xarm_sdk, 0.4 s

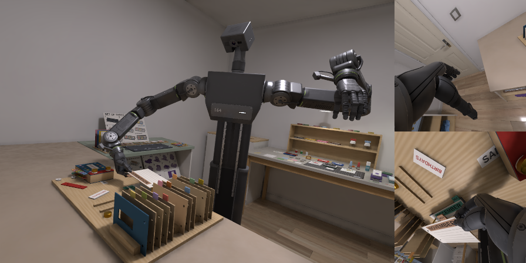R 327 -390 83, 25 96 -13, -7 -11 -99, 0, tips 13 35 104, 20 44 106, 6 44 105, -8 35 47, -18 35 43. L 396 360 419, 0 0 -100, -100 0 0, 81, tips 13 10 103, 18 -89 104, 3 -90 105, -11 -90 102, -24 -88 86. Base. Camera 1102 124 400, -96 -27 -12, -28 95 10
right.set_servo_cartesian([327.3, -390.5, 82.7, -97.2, 2.2, -14.7])
right.set_gripper_position(0)
right.move_thumb(12.7, 35.0, 103.9)
right.move_index(20.0, 43.5, 105.5)
right.move_middle(5.5, 44.2, 105.1)
right.move_ring(-8.5, 34.9, 47.2)
right.move_little(-18.0, 34.6, 43.0)
left.set_servo_cartesian([395.6, 359.8, 419.2, 179.9, 0.0, -90.0])
left.set_gripper_position(850)
left.move_thumb(12.6, 10.4, 103.3)
left.move_index(17.7, -89.1, 104.2)
left.move_middle(3.4, -89.6, 105.2)
left.move_ring(-10.5, -90.1, 102.1)
left.move_little(-23.6, -87.9, 85.7)
base.move(0.0, 0.0, 0.0)

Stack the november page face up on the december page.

right.set_servo_cartesian([327.4, -390.8, 73.1, -97.4, 2.8, -13.2])
right.move_thumb(20.6, 75.9, 73.9)
right.move_index(13.2, 19.8, 91.5)
right.move_middle(2.9, 23.2, 91.3)
right.move_ring(-8.7, 34.7, 47.4)
right.move_little(-17.5, 33.8, 43.6)
left.set_servo_cartesian([395.6, 359.7, 419.2, 179.9, -0.1, -90.0])
base.move(0.0, 0.1, 0.0)
